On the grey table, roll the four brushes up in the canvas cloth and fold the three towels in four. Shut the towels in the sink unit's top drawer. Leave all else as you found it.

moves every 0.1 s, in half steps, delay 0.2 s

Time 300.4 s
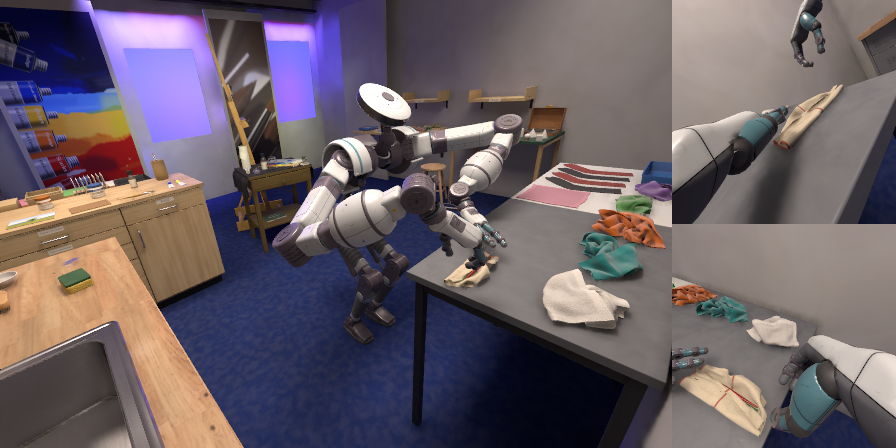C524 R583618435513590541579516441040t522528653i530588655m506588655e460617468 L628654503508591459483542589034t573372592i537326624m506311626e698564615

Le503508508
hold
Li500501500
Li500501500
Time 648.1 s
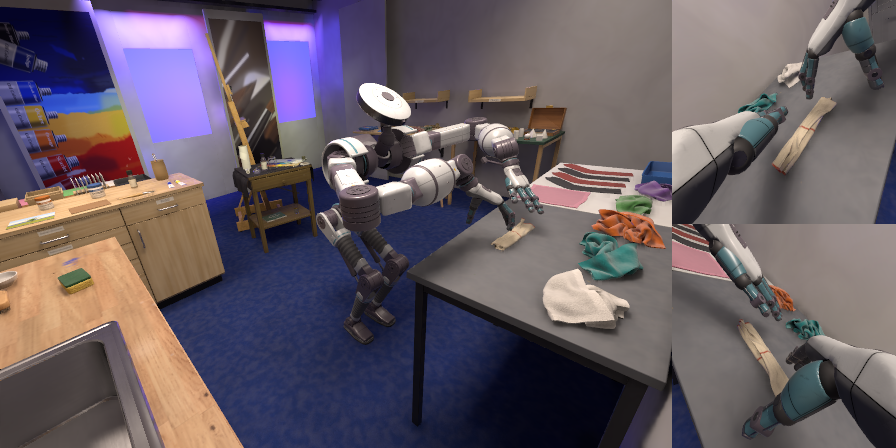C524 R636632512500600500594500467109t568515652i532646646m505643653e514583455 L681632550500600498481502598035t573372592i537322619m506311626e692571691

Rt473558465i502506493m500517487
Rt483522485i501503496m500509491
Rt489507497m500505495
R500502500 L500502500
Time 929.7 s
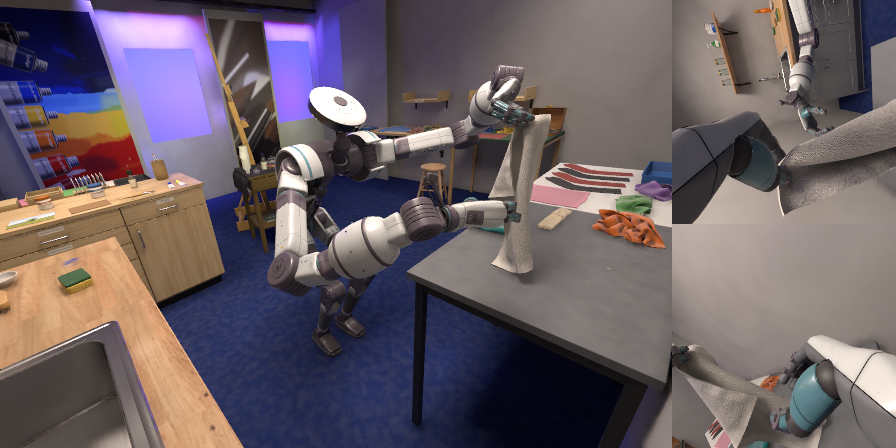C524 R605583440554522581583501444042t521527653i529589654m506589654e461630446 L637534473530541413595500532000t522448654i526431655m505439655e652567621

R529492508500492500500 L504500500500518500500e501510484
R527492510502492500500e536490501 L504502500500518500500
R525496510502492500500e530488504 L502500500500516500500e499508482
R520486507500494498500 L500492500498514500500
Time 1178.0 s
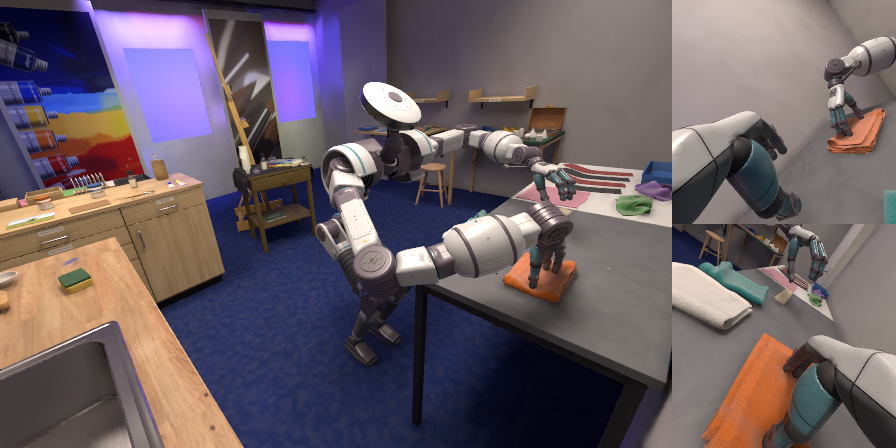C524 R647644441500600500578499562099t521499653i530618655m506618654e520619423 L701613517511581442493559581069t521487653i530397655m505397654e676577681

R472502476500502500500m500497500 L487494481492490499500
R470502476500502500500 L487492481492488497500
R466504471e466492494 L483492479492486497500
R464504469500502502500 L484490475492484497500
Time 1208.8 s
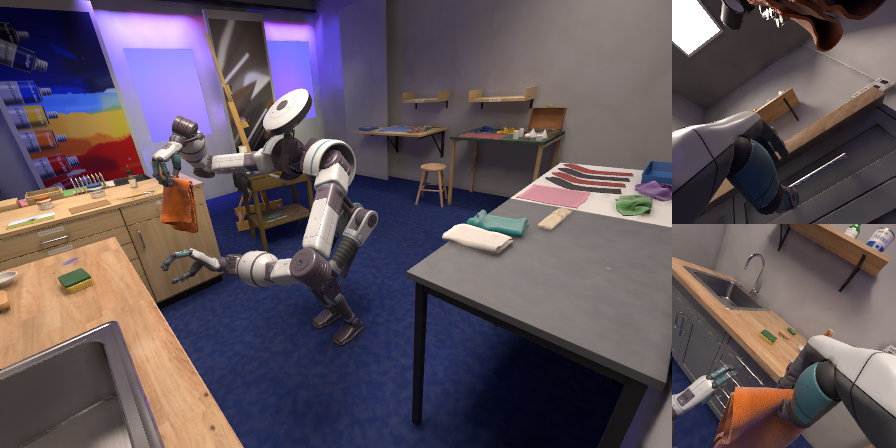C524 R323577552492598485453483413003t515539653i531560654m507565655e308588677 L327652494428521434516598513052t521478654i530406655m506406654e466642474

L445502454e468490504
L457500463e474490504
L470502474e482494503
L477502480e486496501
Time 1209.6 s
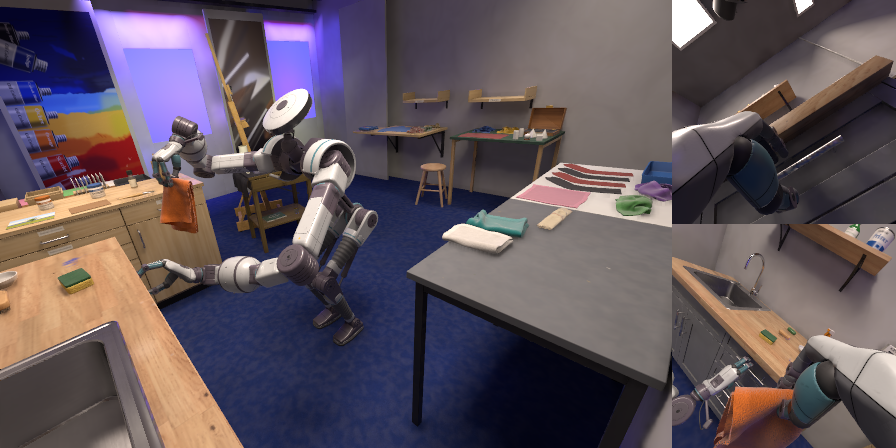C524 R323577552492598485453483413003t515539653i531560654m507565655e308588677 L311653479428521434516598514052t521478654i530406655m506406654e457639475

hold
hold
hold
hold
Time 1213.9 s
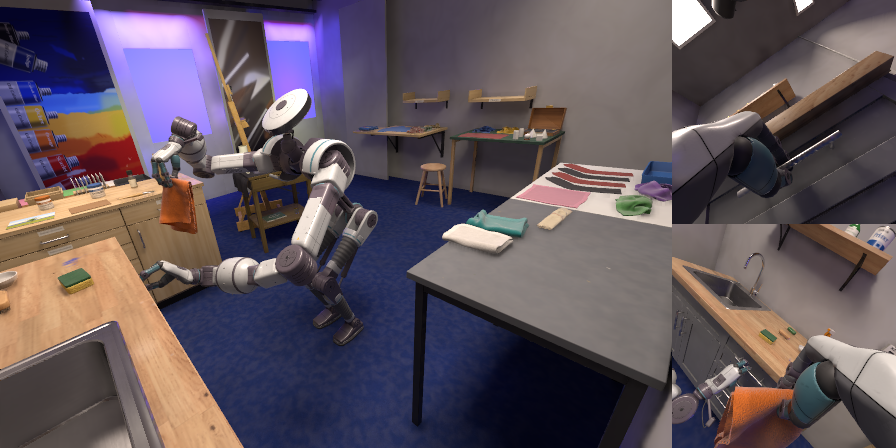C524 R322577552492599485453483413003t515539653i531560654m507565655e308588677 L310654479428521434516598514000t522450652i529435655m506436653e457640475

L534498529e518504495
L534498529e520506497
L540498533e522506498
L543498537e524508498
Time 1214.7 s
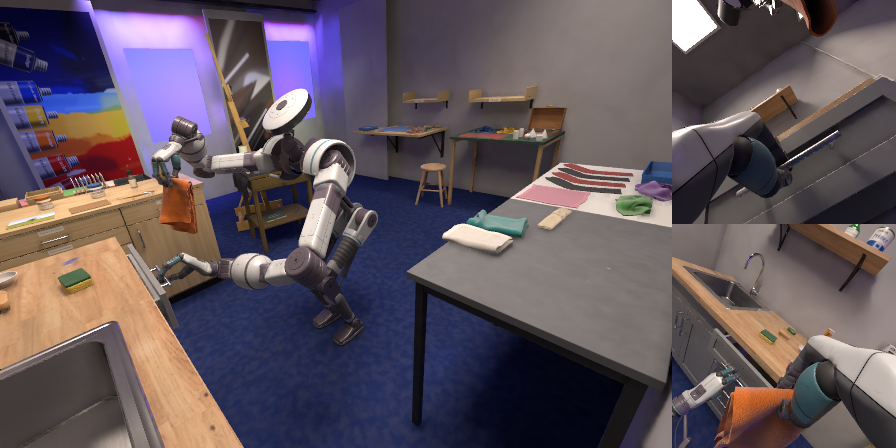C524 R323577552492598485453483413003t515539653i531560654m507565655e308588677 L326654494427521434516598514000t521450652i528435655m506436653e466643474

L557498548e526512502
L555498548e526512502
L555498546e524514504
L555498546e524514504
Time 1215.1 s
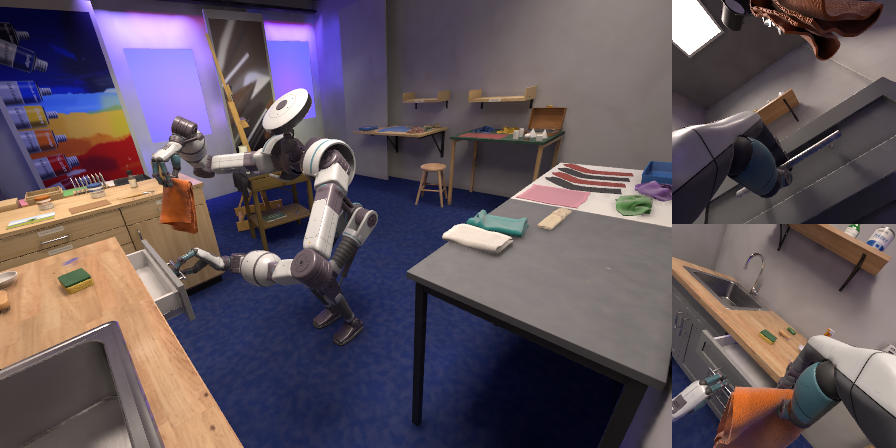C524 R323577552492598485453483413003t515539653i531560654m507565655e308588677 L335654502427521435516598514000t521450652i528435655m506436653e470645474

L557498546e522514504
L557498546e522514506
L555498544e520514505
L553498542e520514507
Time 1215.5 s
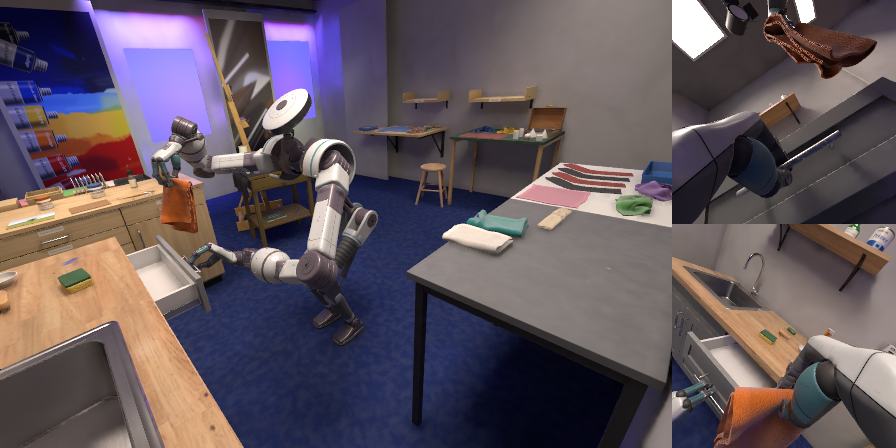C524 R323577552492598485453483413003t515539653i531560654m507565655e308588677 L346653513427521435516598514000t521450652i528435655m506436653e475649476

L549498540e518514507
L545498537e516512507
L542498533e514512507
L540498529e514510507
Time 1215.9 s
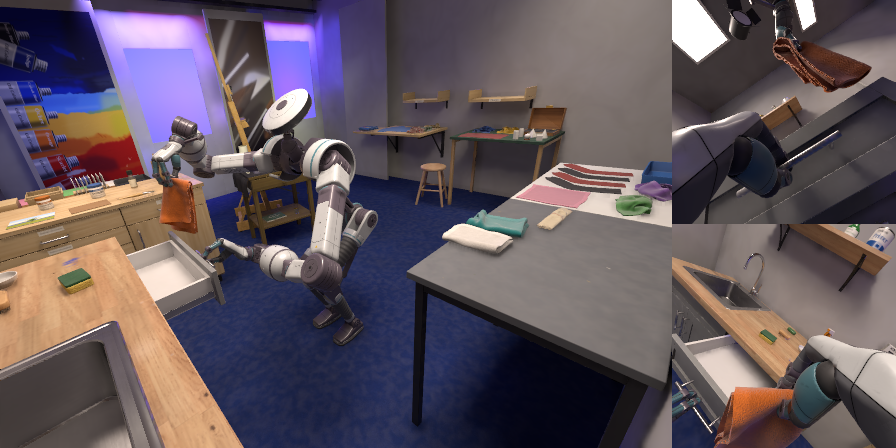C524 R323577552492598485453483413003t515539653i531560654m507565655e308588677 L354653520427521434516598514000t521450652i528435655m506436653e478651477

L534498525e512510505
L529498520e510508505
L523500514e508506503
L519498509
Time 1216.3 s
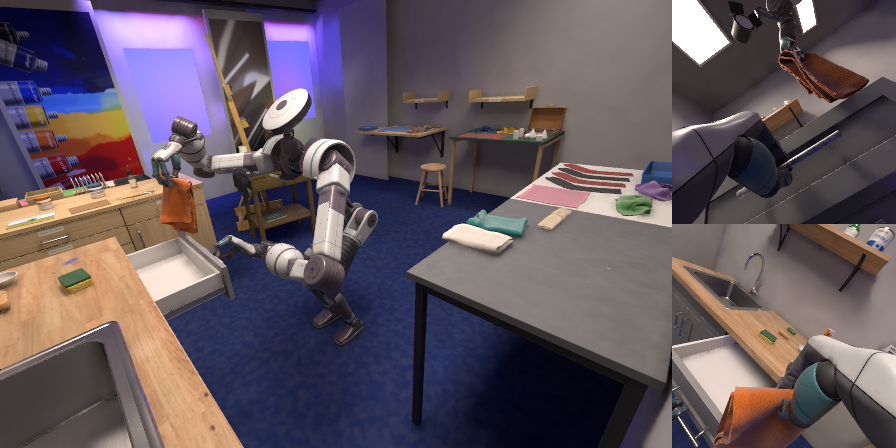C524 R323577552492598485453483413003t515539653i531560654m507565655e308588677 L361653526427521435516598514000t521450652i528435655m506436653e480654479

L514498505
hold
hold
hold
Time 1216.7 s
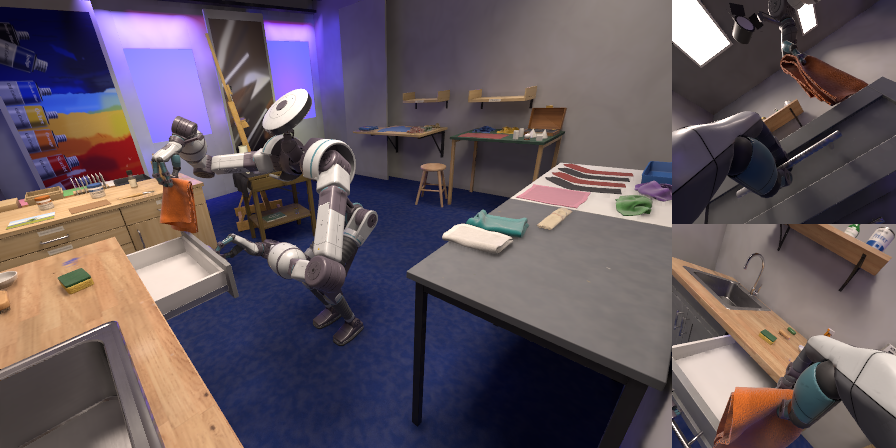C524 R323577552492598485453483413003t515539653i531560654m507565655e308588677 L363653528427521434516598514000t521450652i528435655m506436653e481654479

hold
L512498505
L517498511
L521498516
L523498516
L523500516
L525500516t504467484m500505496e519516511
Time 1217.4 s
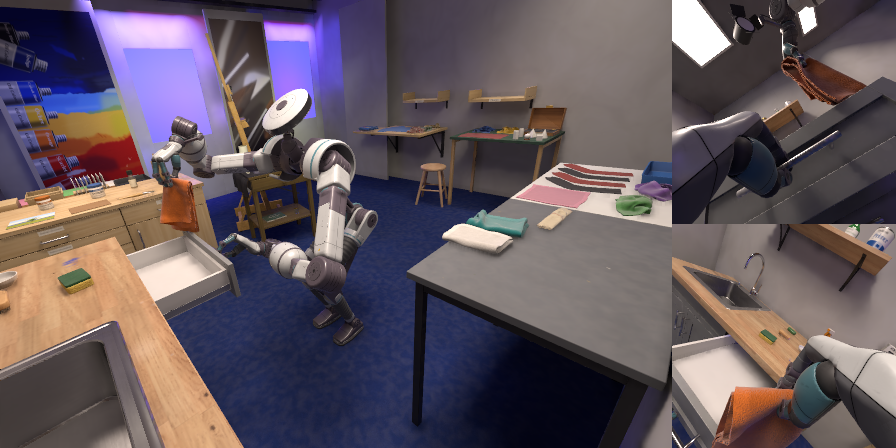C524 R323577552492598485453483413003t515539653i531560654m507565655e308588677 L365653530427521434516598514000t521450652i528435655m506436653e482656480

L525498516e525520516
L525498516e527522518
L523498516
L523498516
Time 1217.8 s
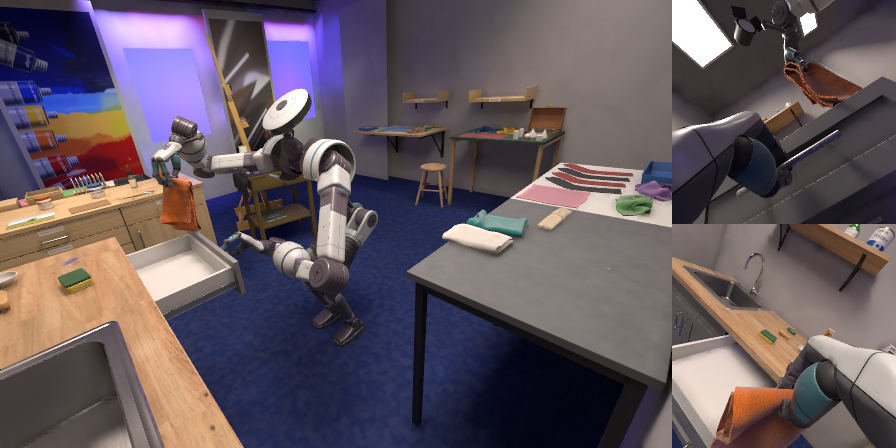C524 R323577552492598485453483413003t515539653i531560654m507565655e308588677 L369654533427521434516598514000t521450652i528435655m506436652e484658482

L525498516
L525498518
L525498516
L523498516
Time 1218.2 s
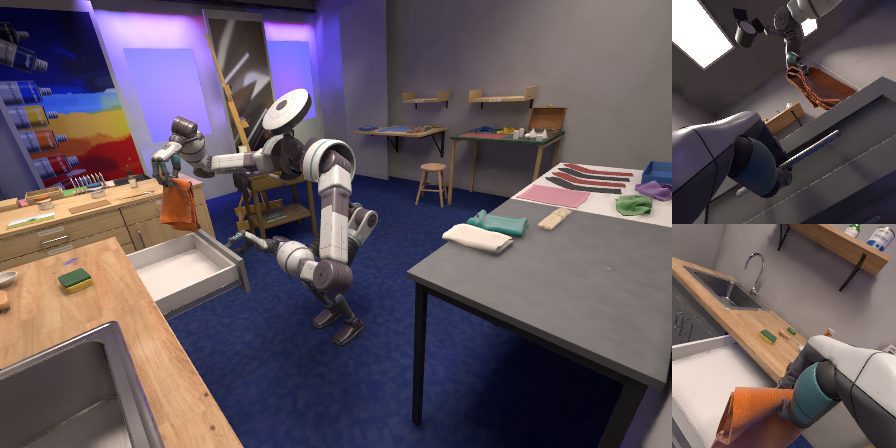C524 R323577552492598485453483413003t515539653i531560654m507565655e308588677 L372654536427521434516598514000t521450652i528435655m505436652e487661484

L521498514
L519498511e515510511
L514498507e515510509
L510498503
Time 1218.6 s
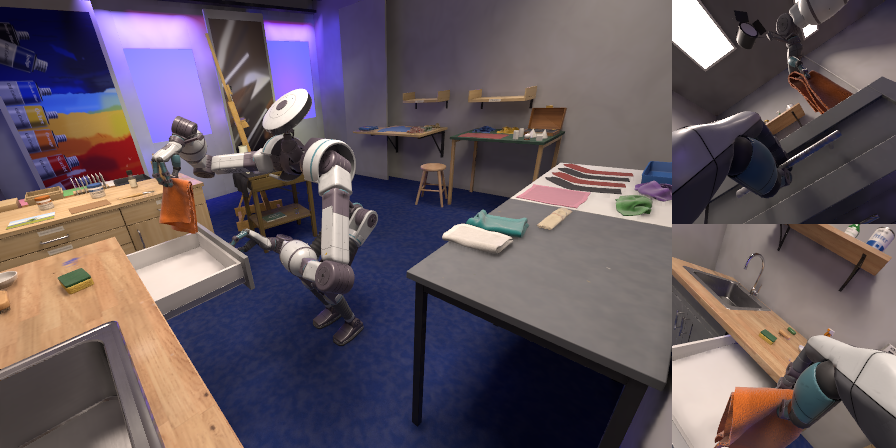C524 R323577552492598485453483413003t515539653i531560654m507565655e308588677 L376654540427521434516598514000t521450652i528435655m505436652e489663486

Lm501505498
hold
hold
hold
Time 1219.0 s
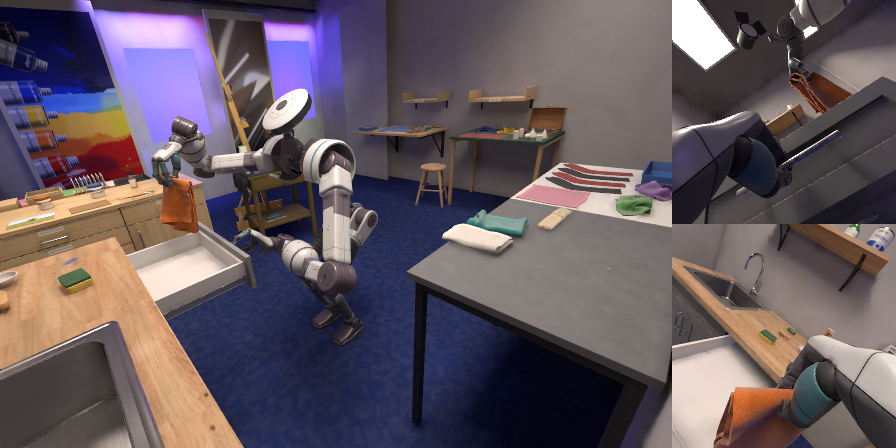C524 R323577552492598485453483413003t515539653i531560654m507565655e308588677 L377654541427521434516598514000t521450652i528435655m506436652e490665487

hold
hold
hold
hold
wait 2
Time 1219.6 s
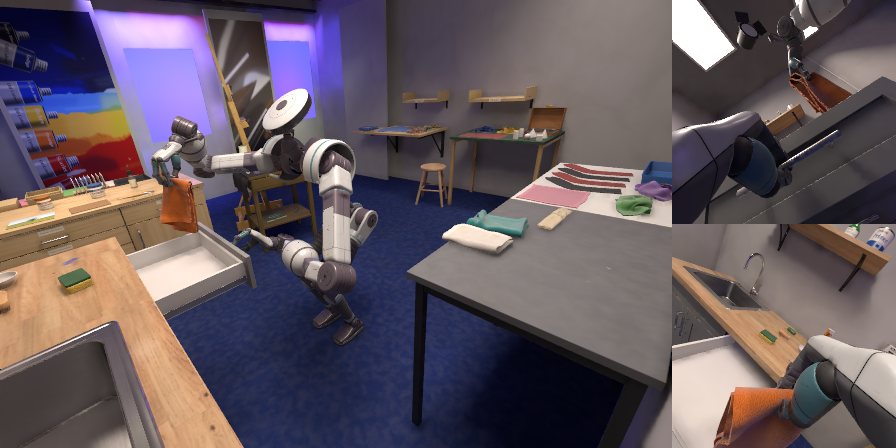C524 R323577552492598485453483413003t515539653i531560654m507565655e308588677 L377654541428521434515598514000t521450652i528435655m506436653e490665487

R504504472500506500500
R506510446500510500500
R507514428500512500500
R505514430500512500500
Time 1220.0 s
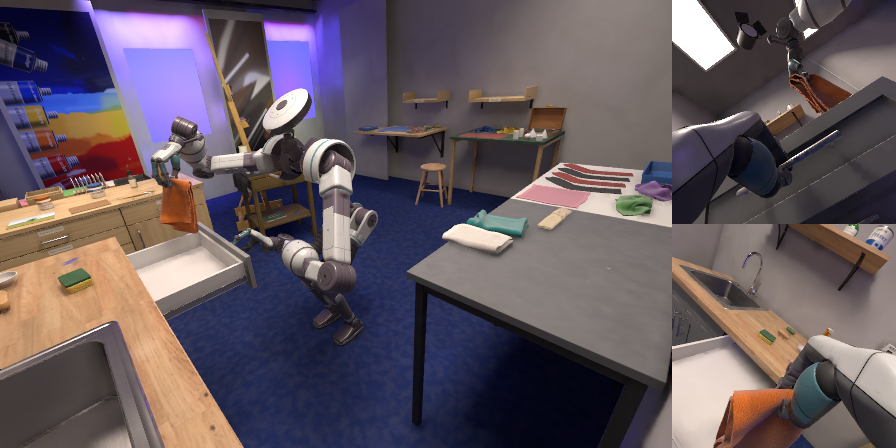C524 R323578549492598485451483415003t515539653i531560654m507565655e307588675 L377654541428521434516598514000t521450652i528435655m506436653e490665487

R507514432500512500500
R507514432500514500500
R507512430500514500500
R505512432500512502500e501494430
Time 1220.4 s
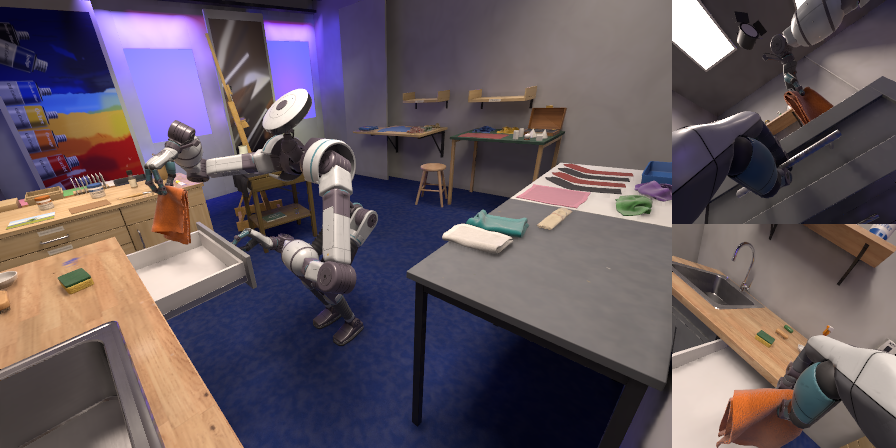C524 R324581533491599486443483420003t514539653i531560654m507565655e305589655 L377654541428521434515598514000t521449652i528435655m506436653e490665487

R505512432498512502500e503494434 Lt503468485i500526488
R505514434498512500500
R499520438500510500500m500487494
R488524443500510502500
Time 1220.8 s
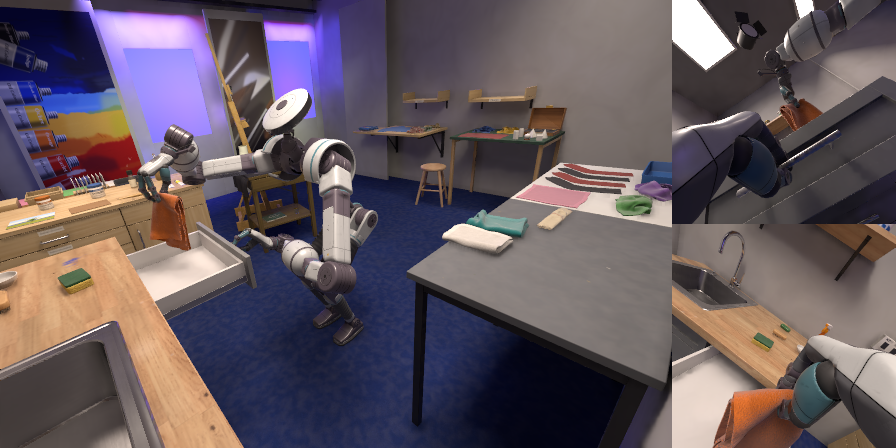C524 R324584519489599487436483425003t514539653i531560654m507565655e306589640 L377654541428521434515598514000t522449652i529435655m506436653e490665487

R482530445500508502500
R480530446498508500500
R482530445498508500500e509508461
R482528445500508500500e509506463
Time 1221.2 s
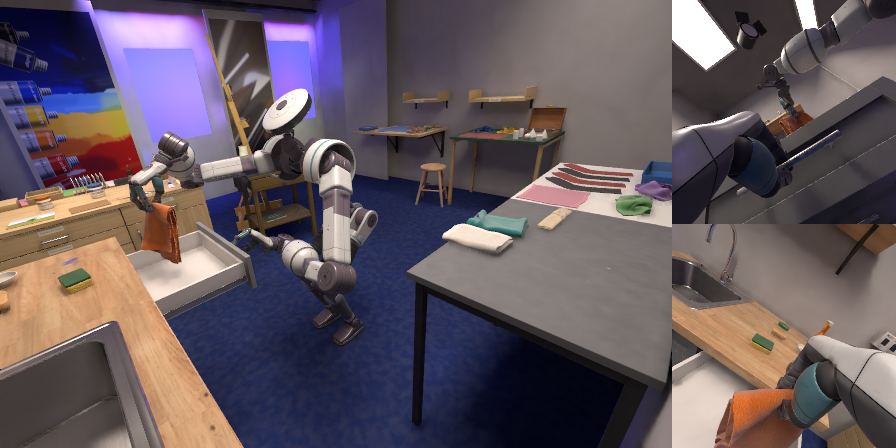C524 R322589509488599488432483429003t514539653i531560654m506565655e307590632 L377654541428521434515598514000t522449652i530435655m506436653e490665487

R482528447500508502500e509504463
R482530449500508502500
R485532463
R489532479
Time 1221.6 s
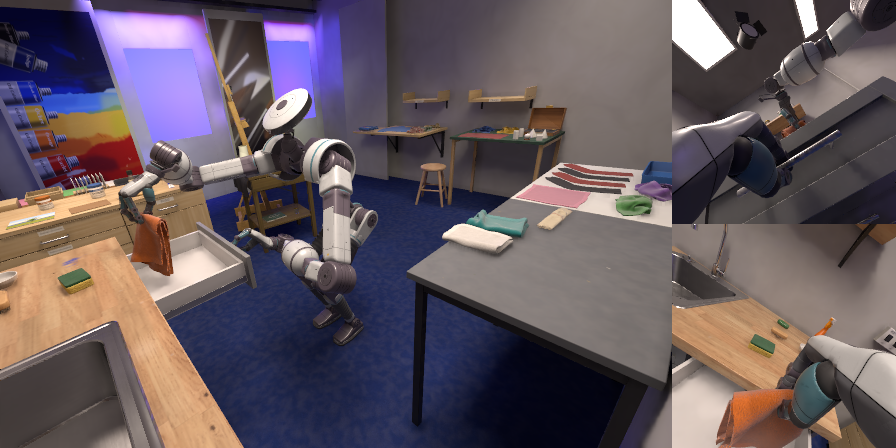C524 R317597496487599489427483433003t514539653i531560654m506565655e309592622 L377654541428521434515598514000t522449652i530435655m506436653e490665487

R489534489498500500500
R489534489
R491536489
R493534489
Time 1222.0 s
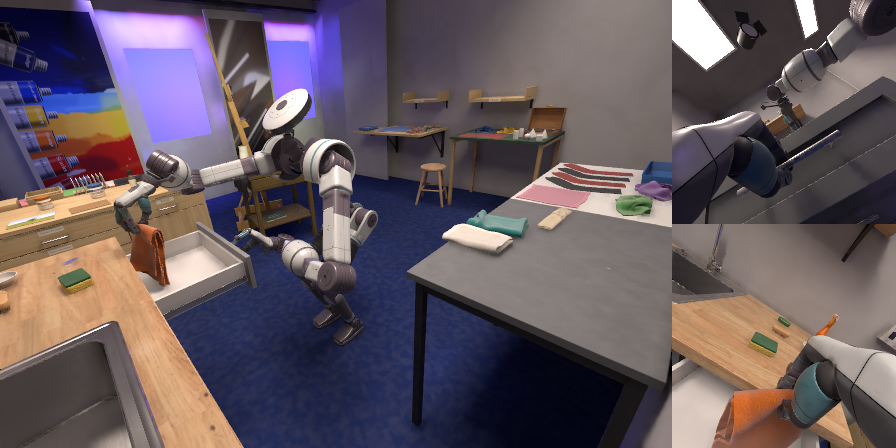C524 R314603493487599489427483434003t514539653i531560654m506565655e310595621 L377654541428521434515598514000t522449652i530435655m506436653e490665487

R496520494
hold
hold
hold
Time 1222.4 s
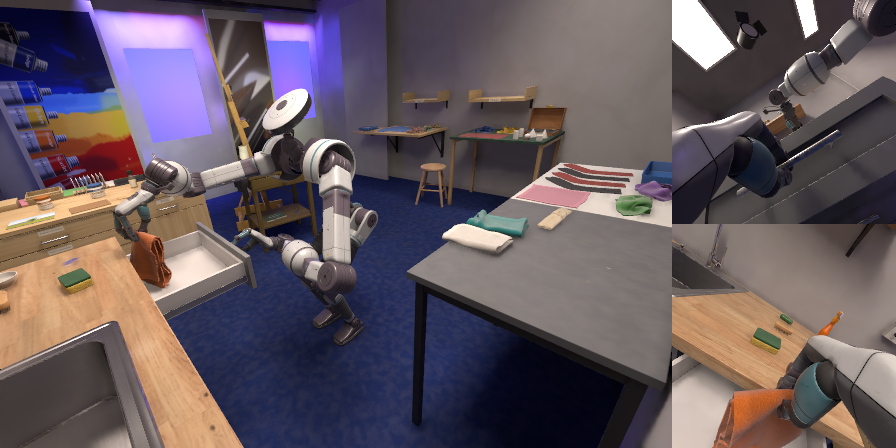C524 R313608491487599488427483434003t514539653i531560654m506565655e310599621 L377654541427521434515598514000t522449652i530435655m506436653e490665487

R500500500
hold
hold
hold
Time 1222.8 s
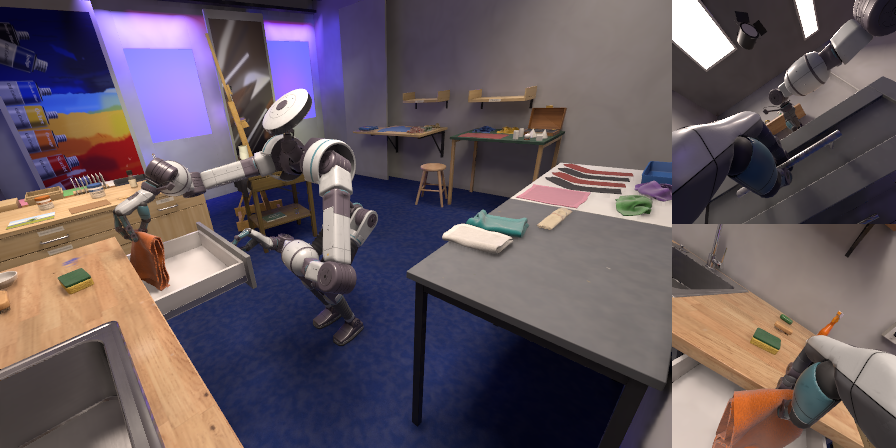C524 R313608491487599488427483434003t514539653i531560654m506565655e310599621 L377654541427521434515598514000t522449652i530435655m506436653e490665487

R502488498500504502500
R502478498498506502500 L506498500
R502470498498506502500e498478494 L508498503
R502474498500506502500e501480488 L512498505
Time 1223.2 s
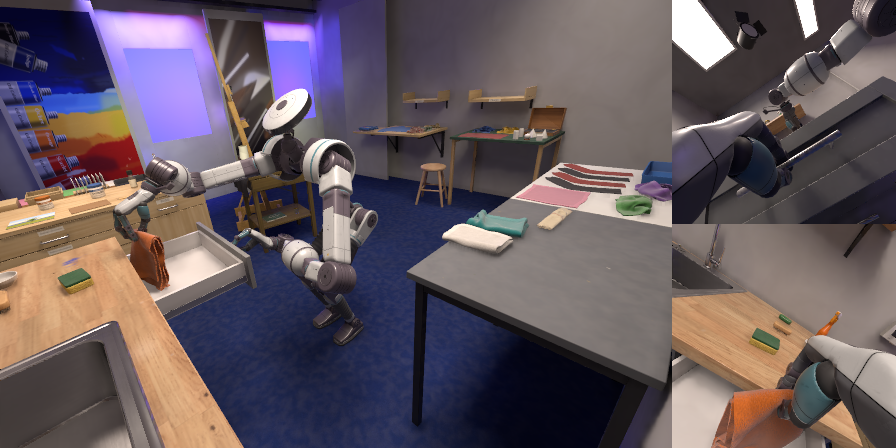C524 R313607491486598488426482435003t514539653i531560654m506565655e310599620 L377654541428521434515598514000t522449652i530435655m506436653e490665487

R500480494498510502500e503486482 L515498509
R501490490498514504500 L515498509
R497494488498518504500 L515498509
R497492488498516504500 L515498509
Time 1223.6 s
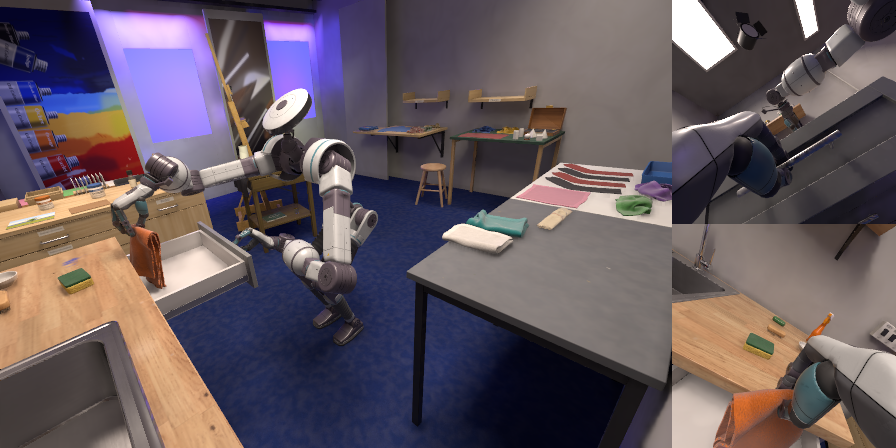C524 R312603490484598488422480441003t514539653i531560654m506565655e311595617 L379654542427521434515598514000t522449652i530434655m506436653e491665488

R501496492498510502500 L514498507
hold
hold
R500498500
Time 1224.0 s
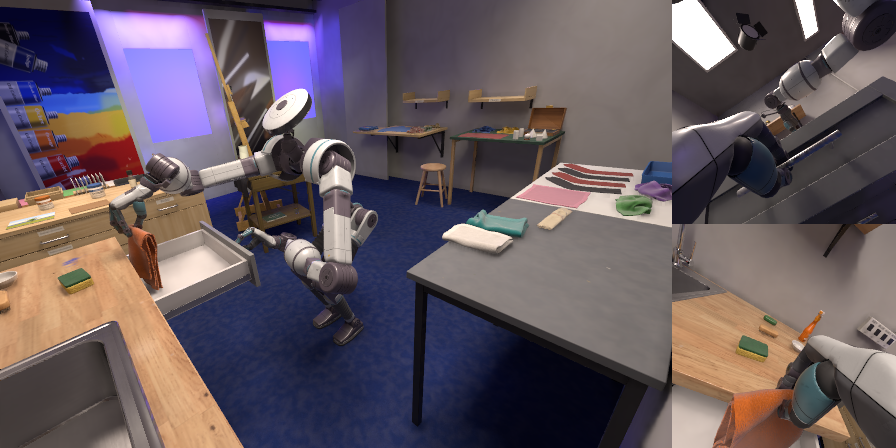C524 R312602488481597488418478447003t514539653i531560654m506565655e312595614 L380654543427521434515598514000t522449652i530434655m506436653e492666489

hold
hold
hold
R502498498
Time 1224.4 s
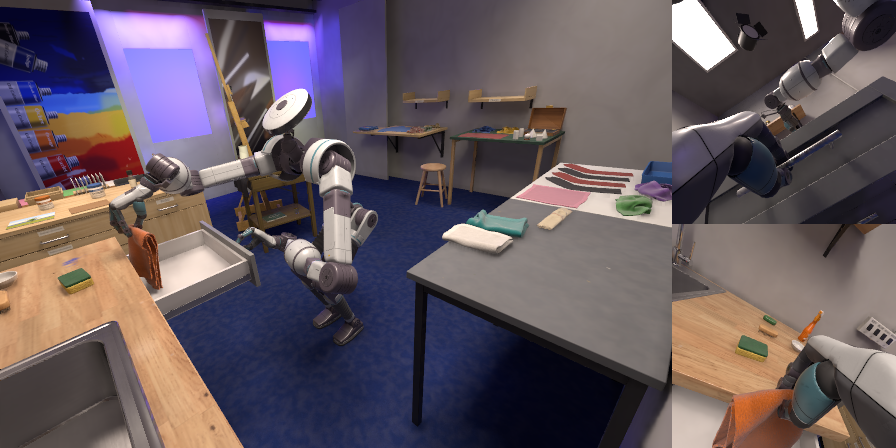C524 R312602488481597488418478447003t514539653i531560654m506565655e312595614 L380654543427521434515598514000t522449652i530434655m506436653e492666489

hold
hold
hold
R500498496500506502500 L510498503
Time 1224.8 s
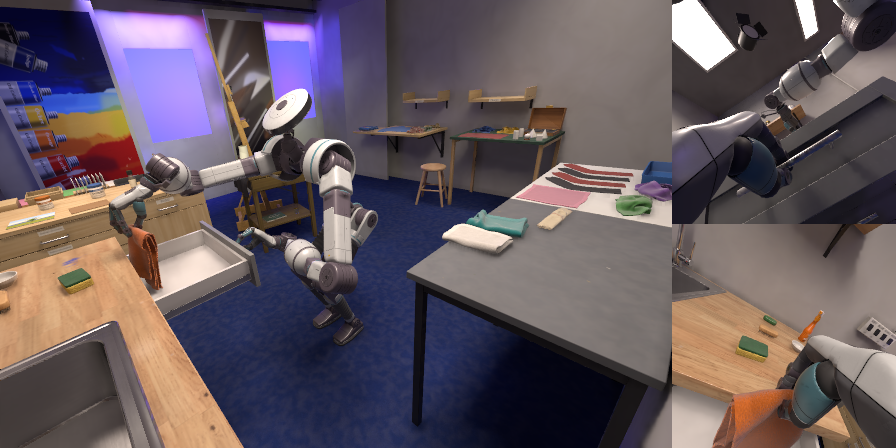C524 R312602488481597488418478447003t514539653i531560654m506565655e312595613 L380654543427521434515598514000t522449652i530434655m506436653e492666489

R499498492500510502500 L514498507
R499500488498512502500 L517498509
R501500490498510504500 L517498509e519510511
R501500490500510504500 L515498509500500500500e527514516
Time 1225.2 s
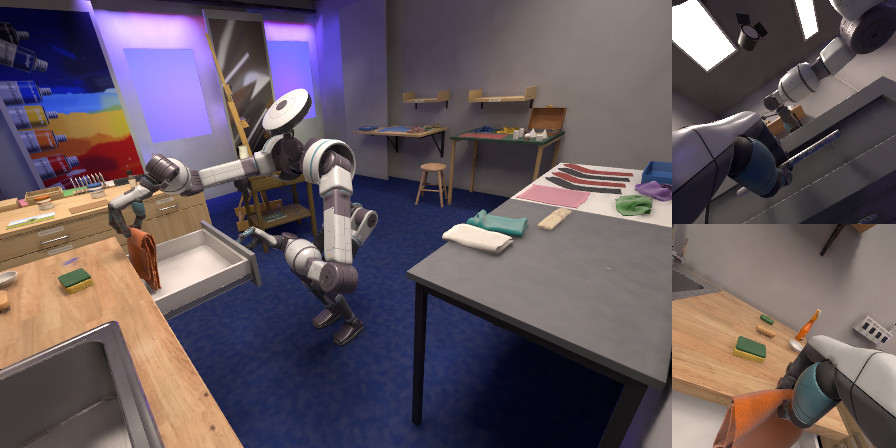C524 R311602487480597488416477451003t513539653i531560654m506565655e312594612 L381654544427521434515598514000t522449652i530434655m506436653e492667489

R499498490500512504500 L515498509e527514518
R501498492 L514498507e517508509
Le510504503
hold
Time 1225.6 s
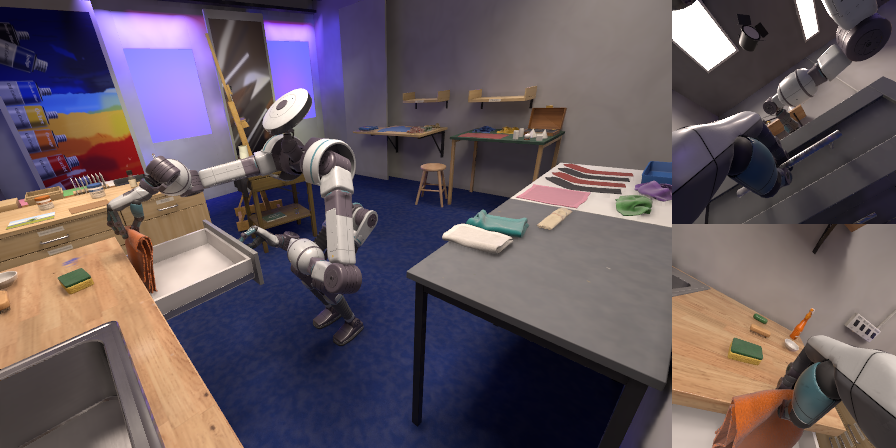C524 R311602484477597489413474458003t513539653i531560654m506566656e314594607 L384654546427521434515598514000t522449652i530434655m506436653e496670493

hold
hold
hold
hold
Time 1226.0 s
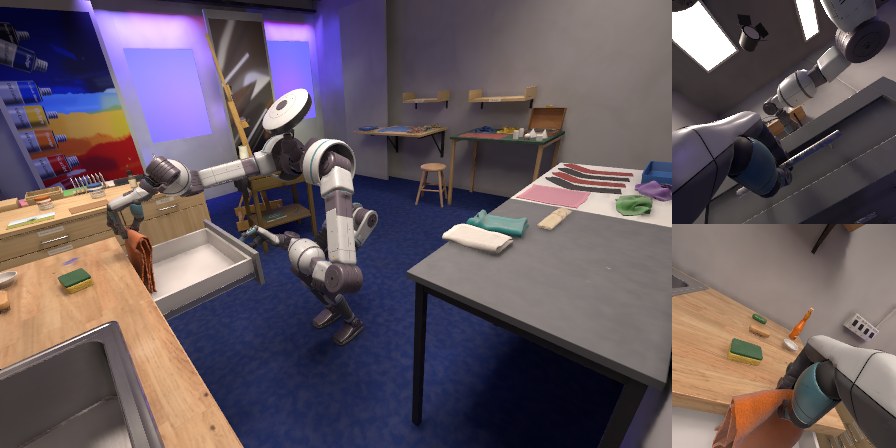C524 R311602485476597489413474458003t513539653i531560654m506566656e314594607 L384654547427521435515598514000t522449652i530434655m506436653e496670493

hold
hold
hold
hold
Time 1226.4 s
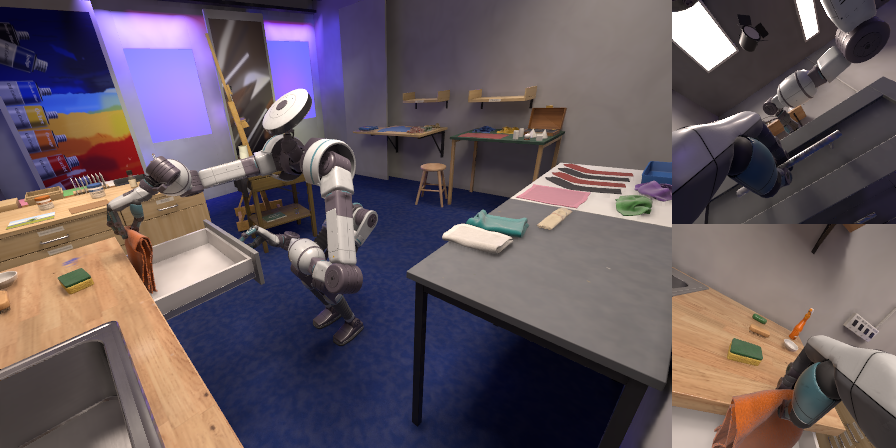C524 R311602485476597489413474458003t513539653i531560654m506566656e314594607 L384654547427521435515598514000t522449652i530434655m506436653e496670493

hold
hold
hold
hold
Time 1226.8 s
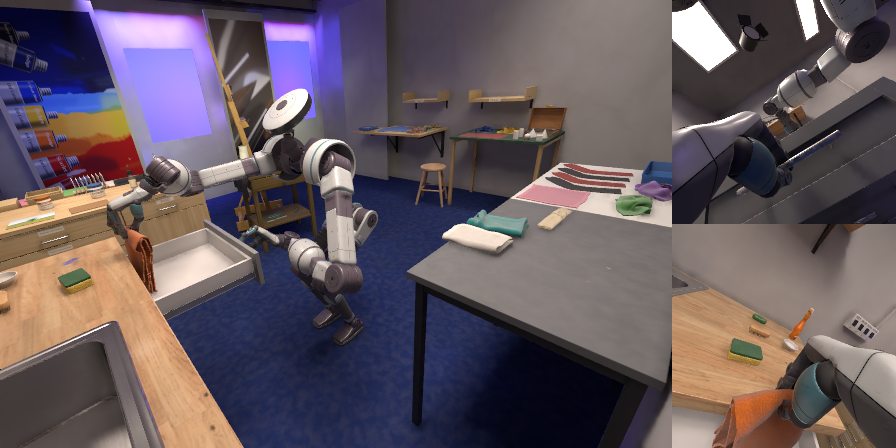C524 R311602485476597489413474458003t513539653i531560654m506566656e314594607 L384654547427521435515598514000t522449652i530434655m506436653e496670493

hold
hold
hold
hold
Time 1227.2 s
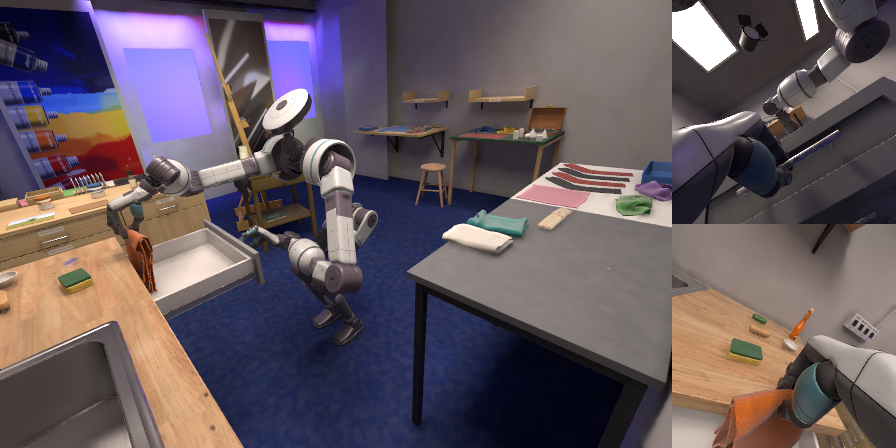C524 R311602485476597489413474458003t513539653i531560654m506566656e314594607 L384654547427521435515598514000t522449652i530434655m506436653e496670493

hold
hold
hold
hold
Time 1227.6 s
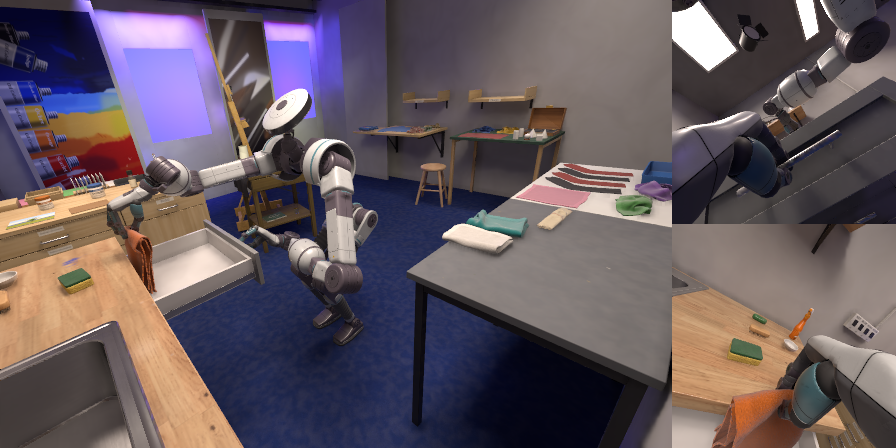C524 R311602485476597489413474458003t513539653i531560654m506566656e314594607 L384654547427521435515598514000t522449652i530434655m506436653e496670493

Lt503469486i499527487m500504498
hold
hold
hold
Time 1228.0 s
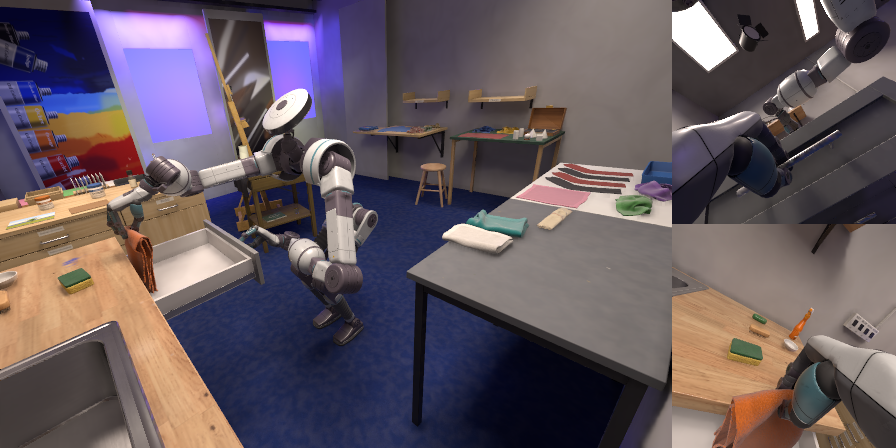C524 R311602485476597489413474458003t513539653i531560654m506566656e314594607 L384654547427521435515598514000t522449652i529434655m506436653e496670493

hold
hold
hold
R510504499
R520512497
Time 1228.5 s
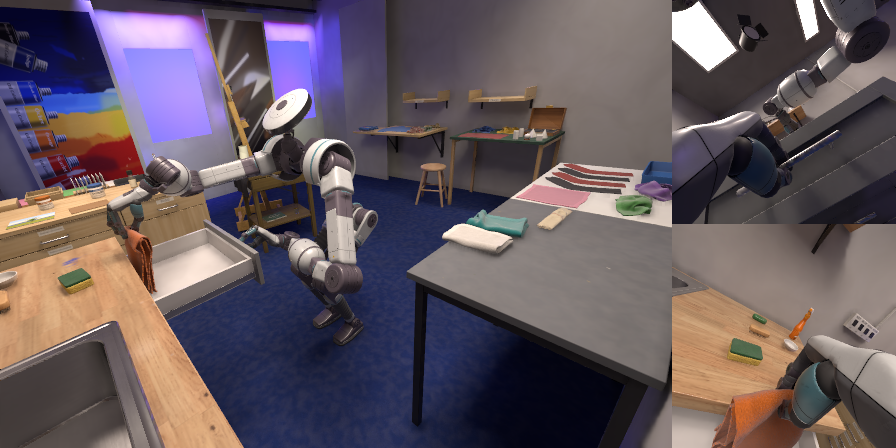C524 R311602485476597489413474458003t513539653i531560654m506566656e314594607 L384654547427521434515598514000t522449652i529435655m506436653e496670493

R528518500
R527522508
R527520516500498500500e495510516
R524518522500496498500
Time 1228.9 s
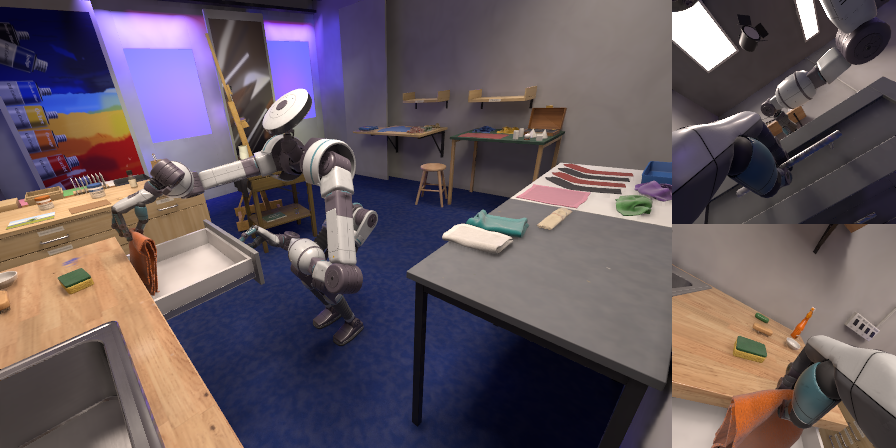C524 R315605485476597489413474458003t513539653i531560654m506566656e315596606 L384654547427521434515598514000t522450652i529435655m506436653e496670493

R520510524500494498500
R518508521500494498500
R518508521500494500500
R520510522500494500500
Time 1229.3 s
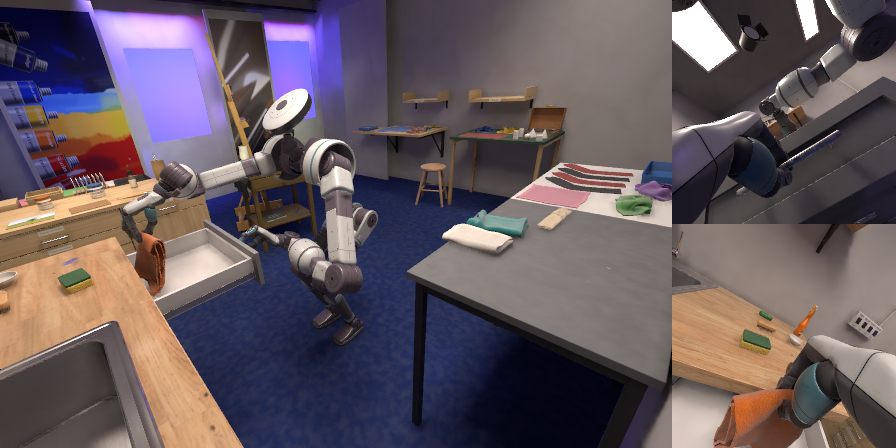C524 R320608489477597488415474455003t513539653i531560654m506566656e313598611 L384654547427521435515598514000t522450652i529435655m506436653e496670493

R524512524502494500500
R524514526502494498500e492506525
R524518526500494498500
R524518526500494500500
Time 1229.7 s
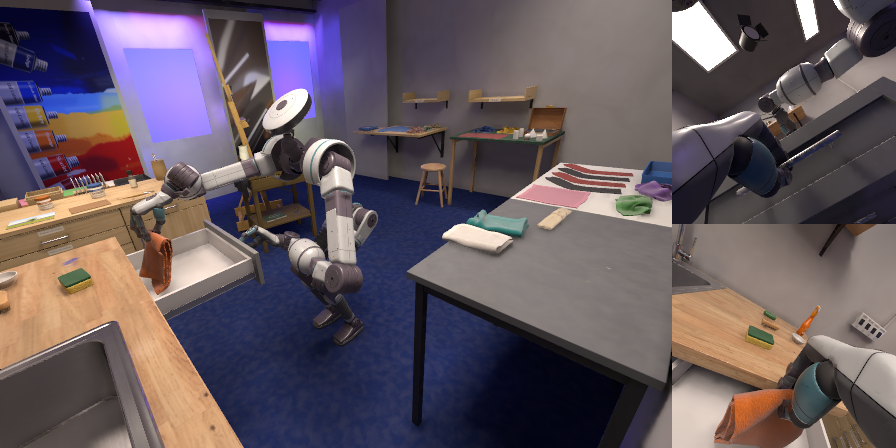C524 R324610494478597487417474451003t513539653i531560654m506566656e313600614 L384654547427521435515598514000t522450652i529435655m506436653e496670493

R528520526500494500500
R526520528502494498500
R526524530502494498500
R526524526500494500500
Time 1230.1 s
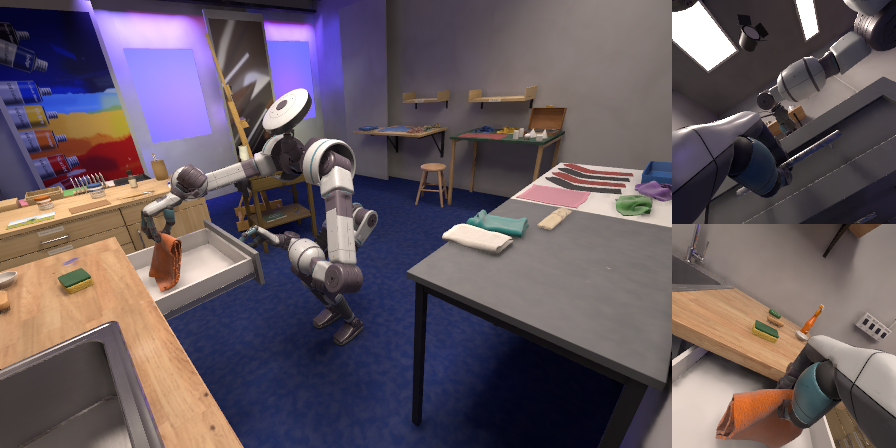C524 R329615500479597486419475447003t514539653i531560654m506565656e311604620 L384654547427521435515598514000t522449652i529434655m506436653e496670493

R517516517500496500500
hold
R502500500
hold
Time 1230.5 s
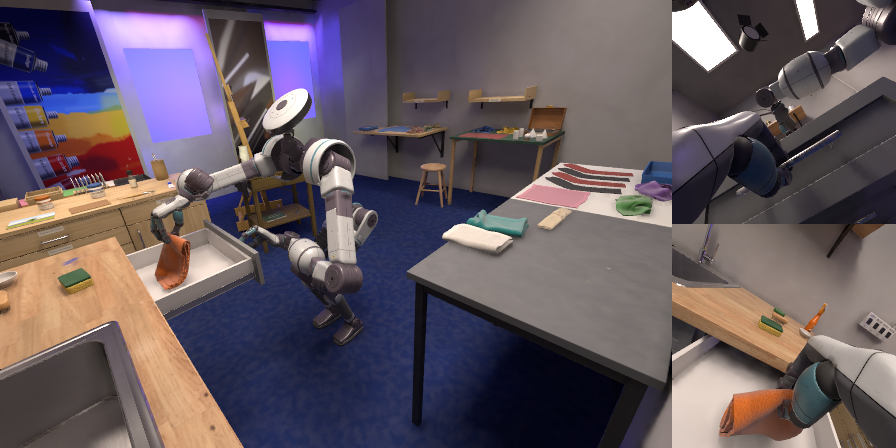C524 R333619504479597486421475445003t514539653i531560654m506565656e311606624 L384654547427521435515598514000t522450652i529435655m506436653e496670493

hold
hold
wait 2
R493496491e498490500
R485492485
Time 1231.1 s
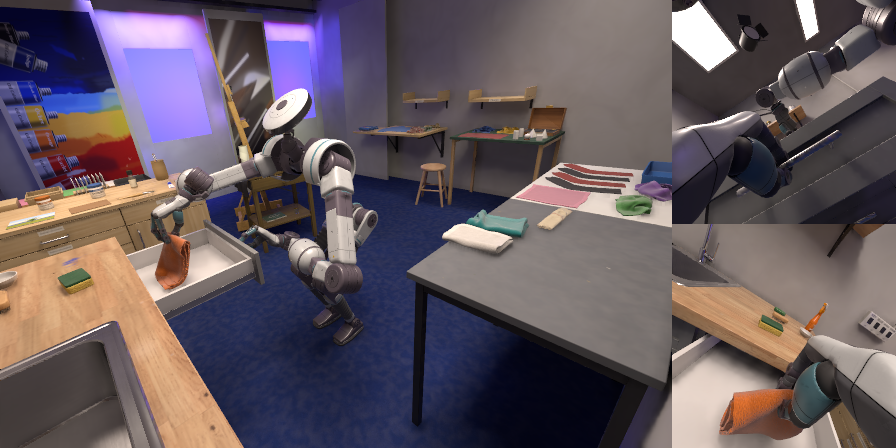C524 R333619504479597486421475445003t514539653i531560654m506565656e311606624 L384654547427521434515598514000t522449652i529435655m506436653e496670493

R481490481
R481492481
R481490481
R481490483
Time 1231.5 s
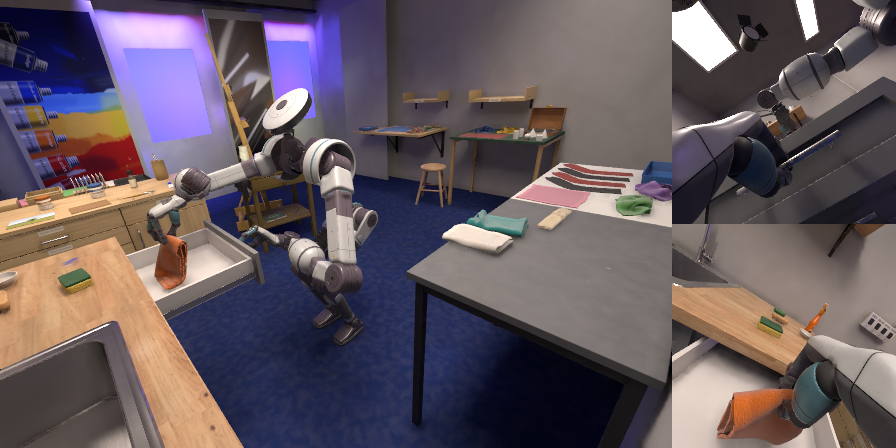C524 R330618501480597486420475445003t514539653i531560654m506565656e311605622 L384654547427521434515598514000t522449652i529434655m506436653e496670493

R481494485
R483498485
R483498483
R485498483e498492496
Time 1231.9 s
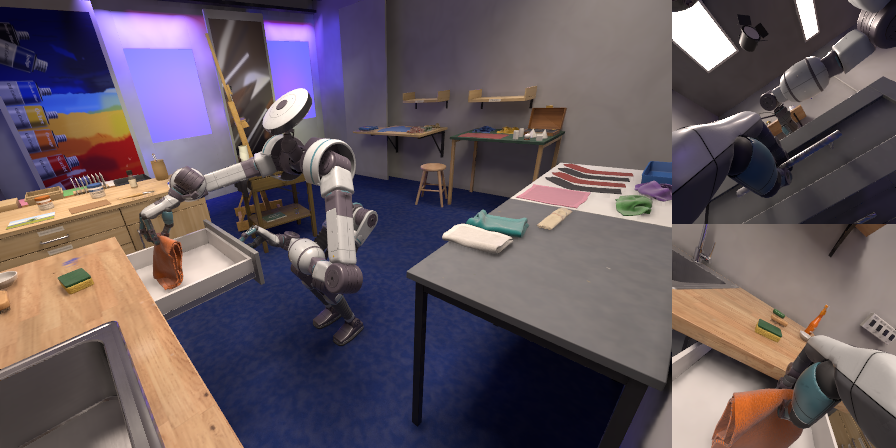C524 R325616497480597486420475445003t514539653i531560654m506565656e311604621 L384654547427521434515598514000t522449652i529435655m506436653e496670493

R483500483
R483500485
R485498483
R485498485
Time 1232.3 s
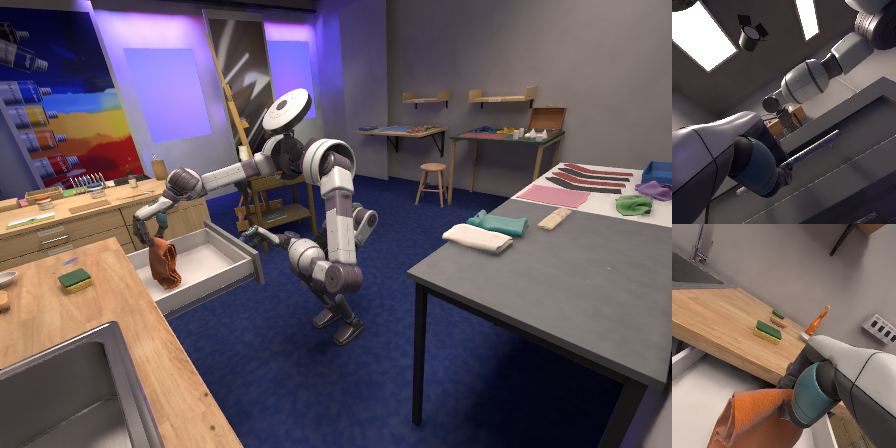C524 R322616494480597486420475445003t514539653i531560654m506565656e311603620 L384654547427521434515598514000t522449652i529434655m506436653e496670493

R491498491
hold
hold
hold
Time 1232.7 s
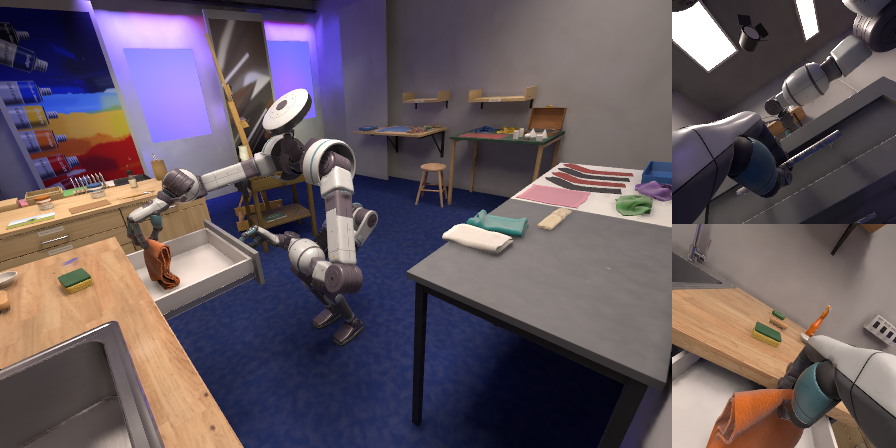C524 R319616491480597486420475445003t514539653i531560654m506565656e312603618 L384654547427521434515598514000t522449652i529435655m506436653e496670493

hold
hold
R500490498500502500500
R498480496500504500500
